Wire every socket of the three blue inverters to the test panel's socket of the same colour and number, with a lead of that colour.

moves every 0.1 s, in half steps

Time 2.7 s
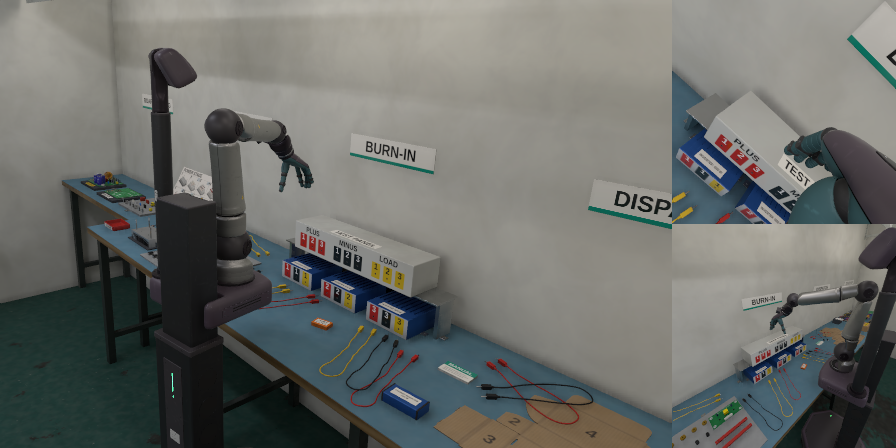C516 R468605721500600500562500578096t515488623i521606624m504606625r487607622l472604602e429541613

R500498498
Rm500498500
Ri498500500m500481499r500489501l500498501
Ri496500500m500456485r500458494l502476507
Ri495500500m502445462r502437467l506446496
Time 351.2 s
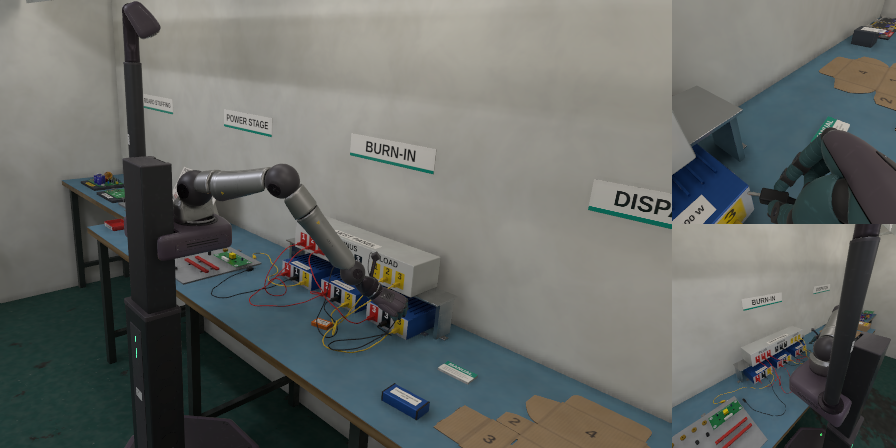C516 R563684640527582551588500453001t514535625i516557626m506545563r490543556l478542551e468575622

R478354498500512500500
R480354499500512500500
R480354499500512500500
R480354501500512500500
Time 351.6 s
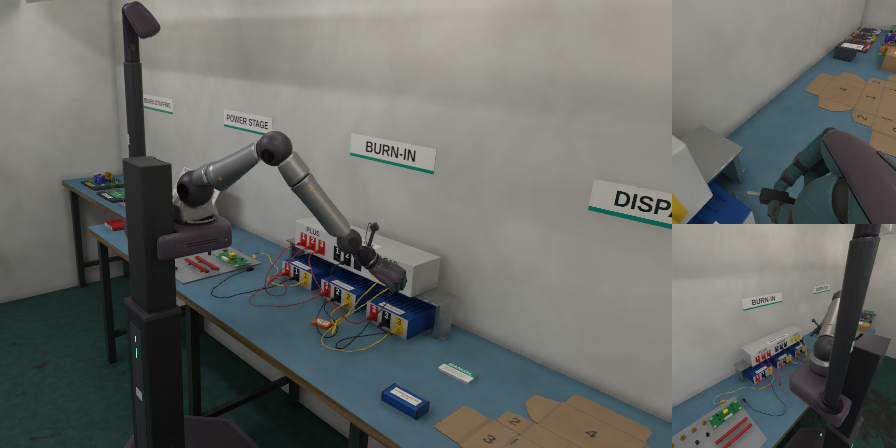C516 R560660640531582548585500447001t514535625i516557626m506545563r490543556l478542550e460553627

R478354500500512500500
R470358507500514500500
R459364518500516500500
R441396539500518502500
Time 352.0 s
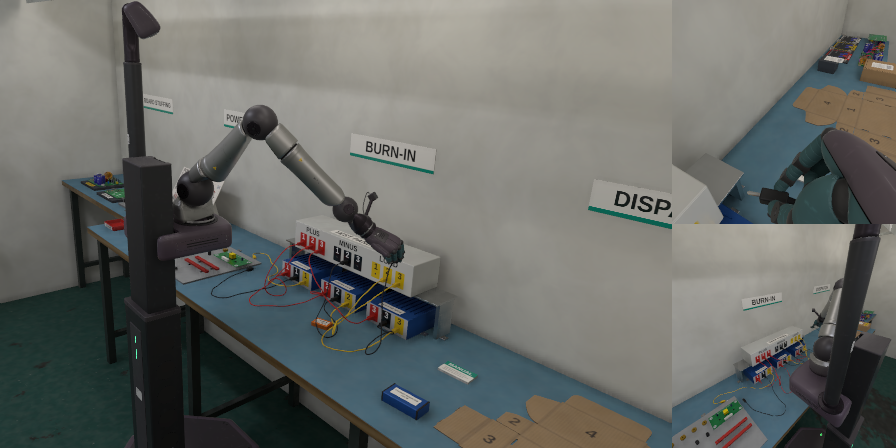C516 R556636640535582546580500440001t514535625i516557626m506545563r490543556l478542550e449536632

R426442559500518502500
R417490576500518502500e472442658
R414532581500516500500e493470657
R416562580500516500500e508496649
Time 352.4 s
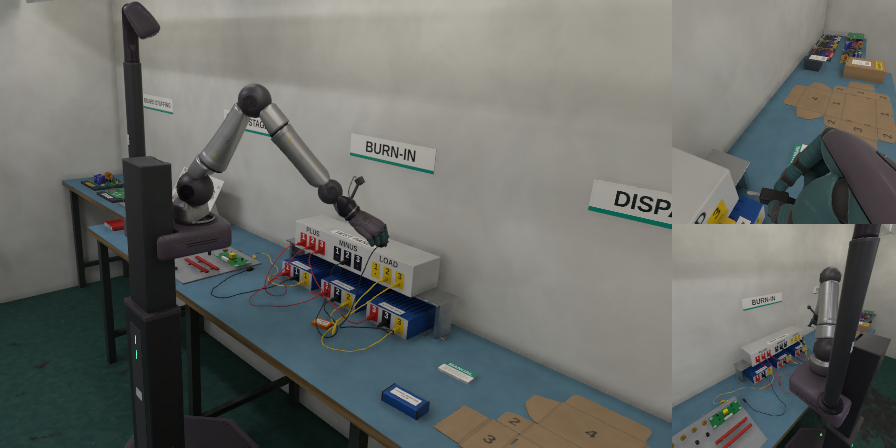C516 R544631651538582542574500432001t514535625i516557626m506545563r490543556l478542550e443525656

R416582578500514500500e520516641
R419590576500514500500
R418592578500512500500
R420592578500512500500
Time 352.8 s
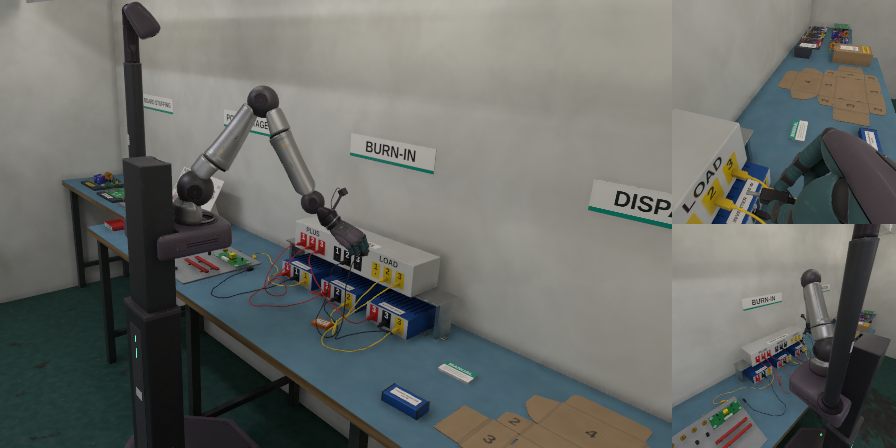C516 R531645664542582539568501427001t514535625i516557626m506545563r490543556l478542550e447529678

R420594578498512500500
R420594578498512500500
R420594578498512500500
R432590582500510500500
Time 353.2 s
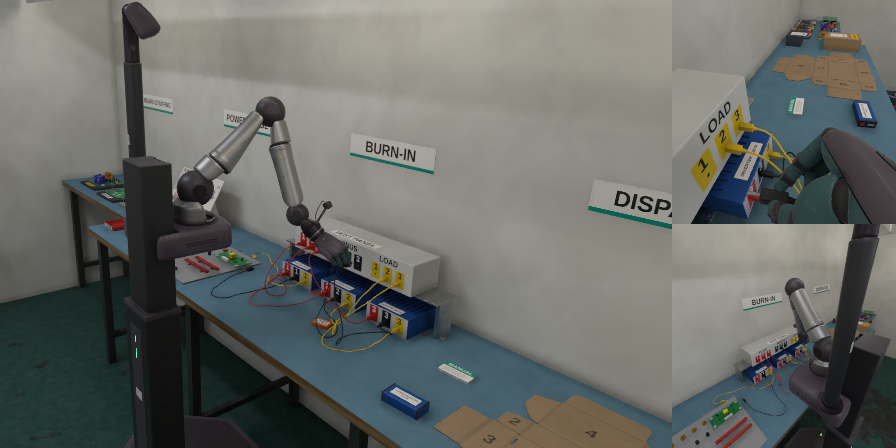C516 R518661678544582536563500422001t514535625i516557626m506545563r490543556l478542550e450539698

R465574588500508500500
R502554589500506500500
R533530582
R546512566
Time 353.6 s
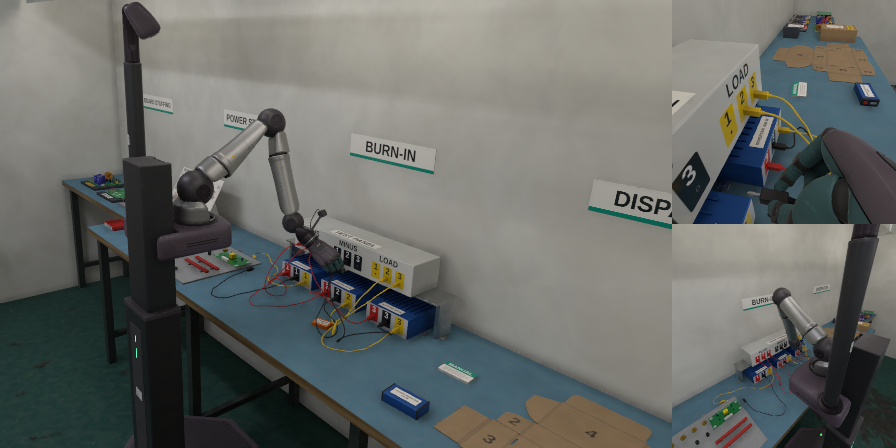C516 R516671692546582534560499420001t514535625i516557626m506545563r490543556l478542550e448549714

R545502550
R535498534
hold
R509498508
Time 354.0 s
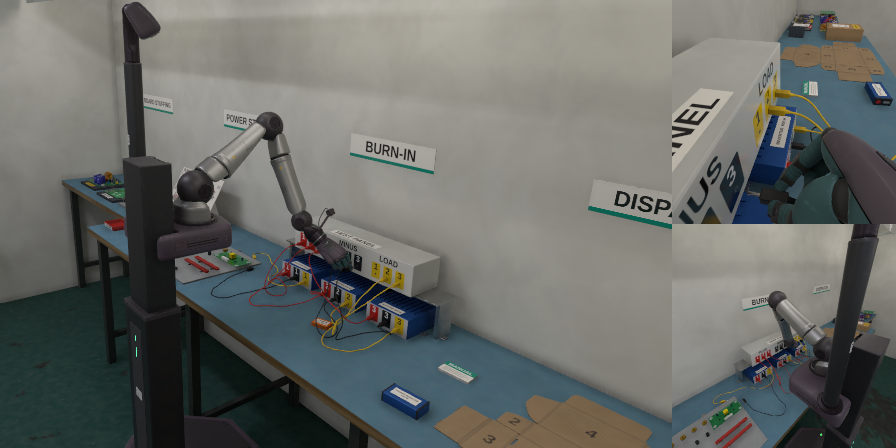C516 R522672699546582534560499420001t514535625i516557626m506545563r490543556l478542550e446552718

hold
hold
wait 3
R501500496
R501500494
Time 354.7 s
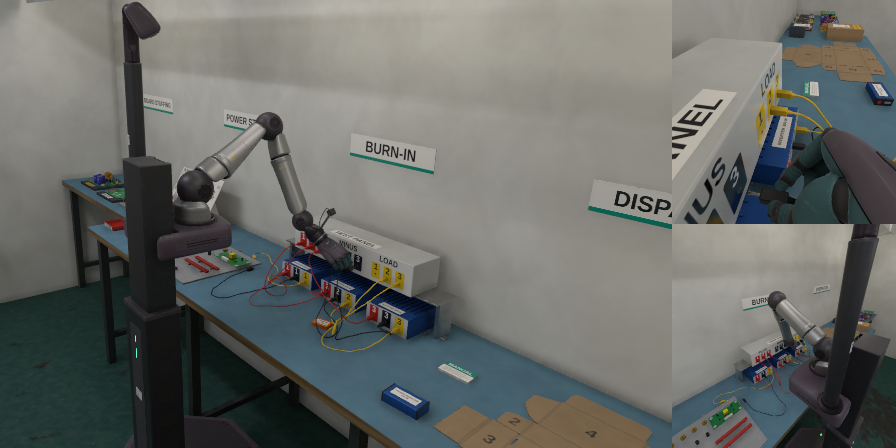C516 R523672699546582534560499420001t514535625i516557626m506545563r490543556l478542550e446552719

hold
hold
hold
R502498502502502500500
R507498507502504502500
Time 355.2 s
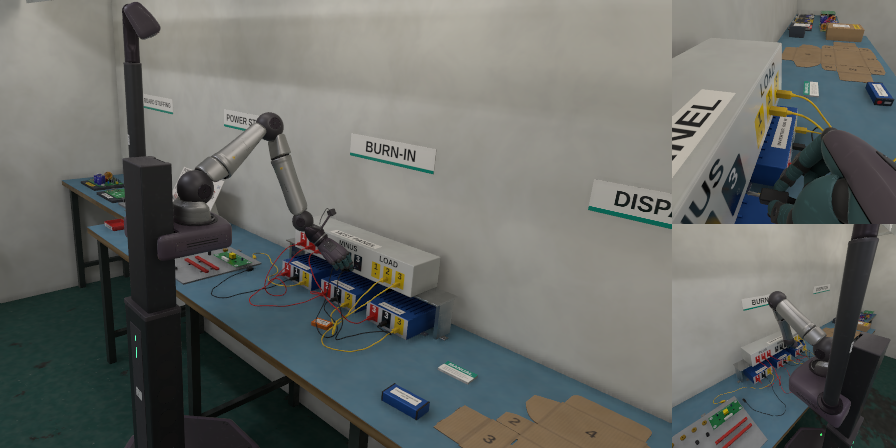C516 R523672699546582534560500420001t514535624i516557626m506545563r490543556l478542550e446552718

R509498510
R509498510
R507498507
R507498507
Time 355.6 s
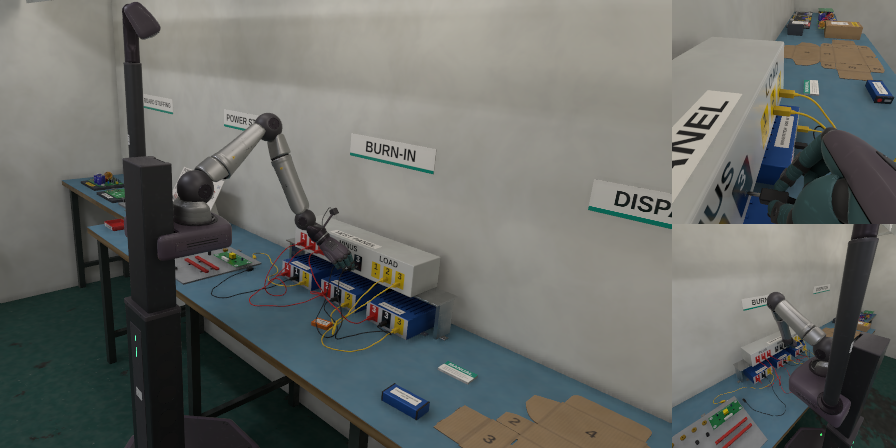C516 R524672701546582533558501419001t514535625i516557626m506545563r490543556l478542550e445553720

R507498505
R509500508
R507500505
R507500507
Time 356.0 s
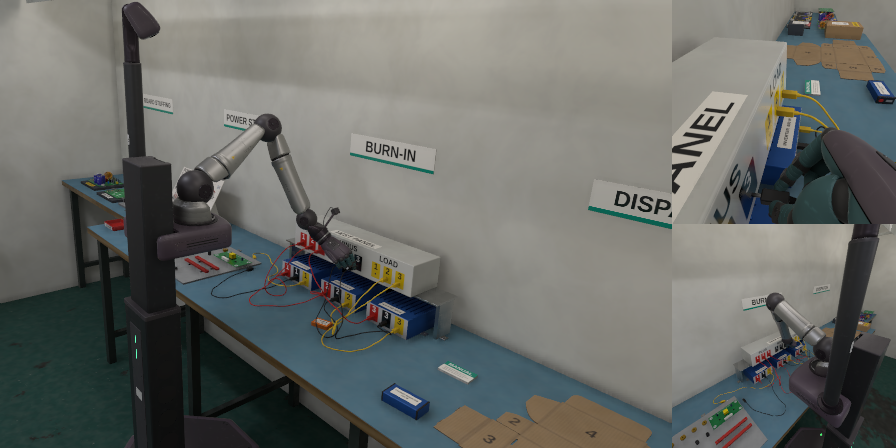C516 R525671702546582533558501419001t513535624i516557626m506545563r490543556l478542550e444554721

hold
hold
hold
R503500505t506522492i504477490l500500501
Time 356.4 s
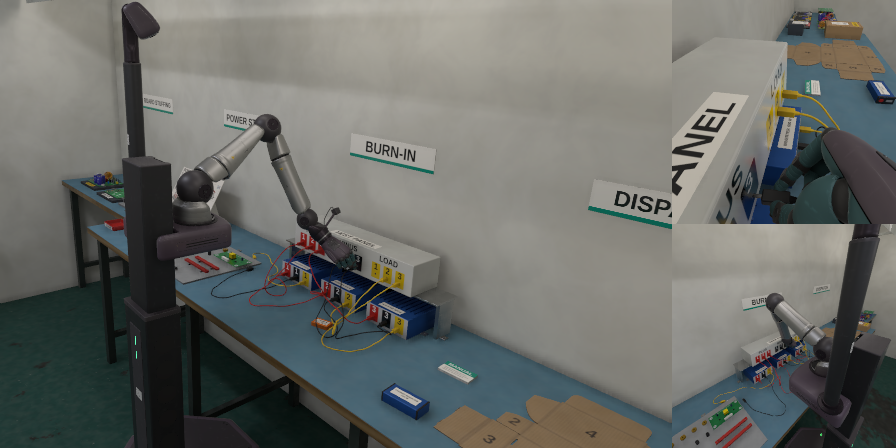C516 R526671702546583533558501419000t512536624i516557626m506545563r490543556l478542550e444554722

R505500507t508532486i507467483
R505500509500502500500t508534483i507465480e489512518
R506500511i506464480e484516526
R506500513500504498500e479518529
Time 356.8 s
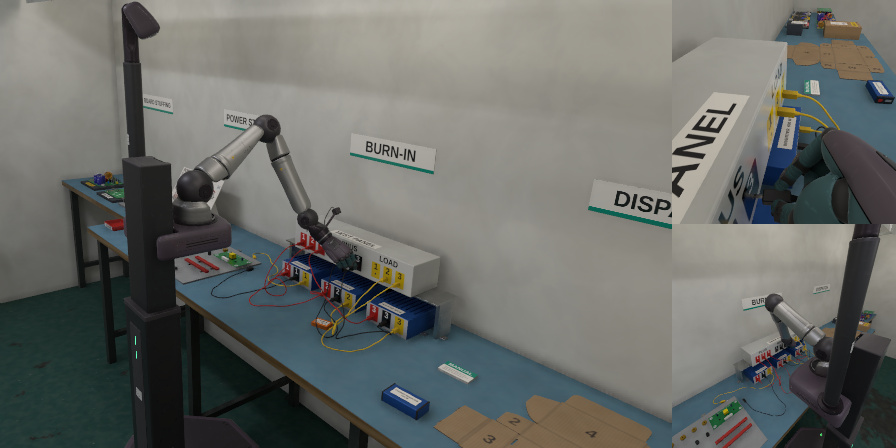C516 R526671702546583532557500418000t511537624i516557626m506545563r490543556l478542551e443555724

R508500515500504498500t510533484l501500500
R510500516500506498500
R510500516500506500500
R509500518500506500500
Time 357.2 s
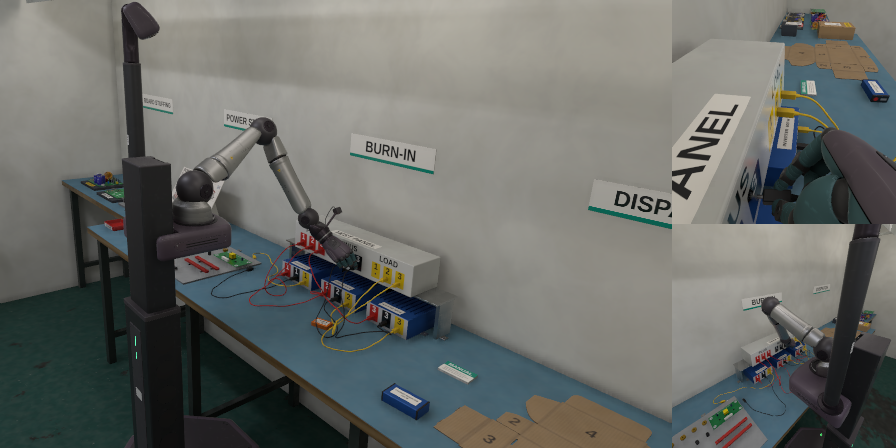C516 R527671703547583530554500416000t511538624i516558626m506545563r490543556l478542551e439558728

R511500520
hold
R506500511502500500500t515532485
hold
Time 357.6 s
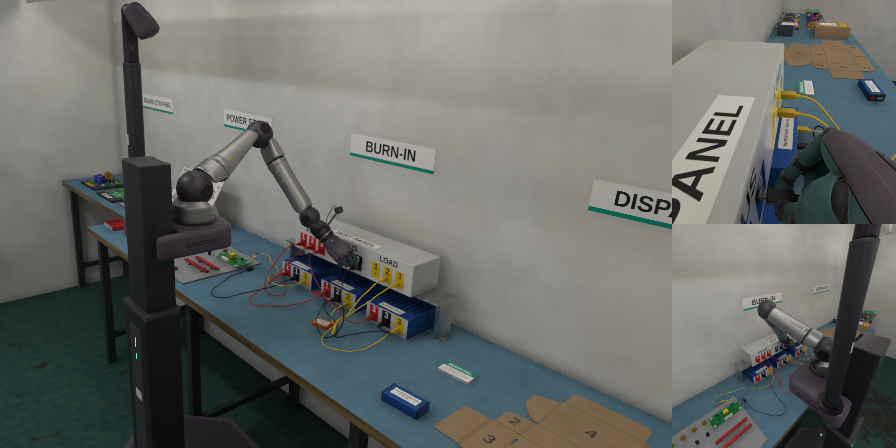C516 R527671704548583529552500415000t508538623i517558626m506545563r490543556l478542551e436561732

hold
hold
R501502506t509517494i503481492
R498502502t500499500i500499500
R496502499t500498500i499502500
